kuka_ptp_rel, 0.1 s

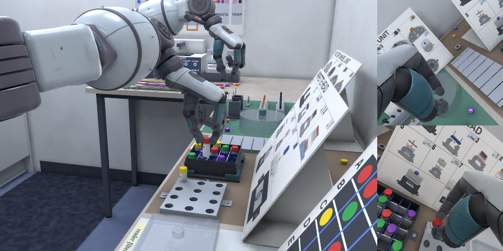R joints 138 5 -91 94 62 -90 91, 742 235 124, 5 -1 -100, 100 -5 5, 2, tips 22 42 153, 24 74 155, 8 55 79. L joints -20 99 73 80 103 -72 -16, 723 674 201, -1 0 -100, -97 25 1, 1, tips 21 -42 153, 24 -73 155, 9 -55 93. Torso joints 281. Camera 906 -564 407, -24 92 -30, 97 25 0

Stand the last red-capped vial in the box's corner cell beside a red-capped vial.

R: PTP_REL {A1 0.05, A2 -2.81, A3 -0.17, A4 -4.03, A5 0.12, A6 0.74, A7 -0.98}
R: GRIP(0.2)
L: PTP_REL {A1 0.06, A2 0.00, A3 0.03, A4 0.04, A5 -0.03, A6 -0.06, A7 0.05}
L: GRIP(0.7)
